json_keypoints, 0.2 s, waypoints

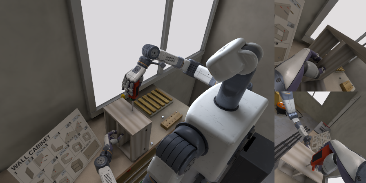R 471 26 407, -1 13 -99, -4 99 13, 36, tips 10 17 123, 22 67 126, 5 71 127, -13 60 121, -28 86 110. L 481 118 125, -2 -98 -18, -100 3 -3, 10, tips 19 -35 124, 22 -60 126, 6 -60 125, -10 -43 56, -22 -42 51. Base. Camera -71 545 1031, 54 -55 -64, -69 -73 4
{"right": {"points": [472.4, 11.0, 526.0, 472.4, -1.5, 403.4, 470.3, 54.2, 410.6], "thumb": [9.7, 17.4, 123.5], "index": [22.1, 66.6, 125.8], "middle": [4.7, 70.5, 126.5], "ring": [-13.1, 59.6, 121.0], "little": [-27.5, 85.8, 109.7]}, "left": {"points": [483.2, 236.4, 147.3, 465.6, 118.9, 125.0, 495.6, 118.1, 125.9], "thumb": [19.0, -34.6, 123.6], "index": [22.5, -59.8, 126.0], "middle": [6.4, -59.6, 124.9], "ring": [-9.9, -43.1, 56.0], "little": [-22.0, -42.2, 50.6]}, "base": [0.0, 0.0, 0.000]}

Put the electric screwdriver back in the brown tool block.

{"right": {"points": [473.3, 11.9, 539.0, 472.9, 7.1, 417.4, 471.6, 47.8, 422.7], "thumb": [17.4, 51.8, 114.0], "index": [20.4, 46.1, 118.4], "middle": [4.7, 55.5, 121.5], "ring": [-12.0, 56.0, 119.7], "little": [-27.1, 85.8, 109.6]}, "left": {"points": [482.3, 236.5, 141.2, 469.4, 119.0, 118.2, 489.4, 118.4, 118.7], "thumb": [15.6, -58.8, 113.5], "index": [20.7, -43.6, 118.9], "middle": [5.6, -48.0, 119.3], "ring": [-10.1, -42.9, 55.9], "little": [-21.5, -41.8, 50.9]}, "base": [0.0, 0.2, 0.000]}
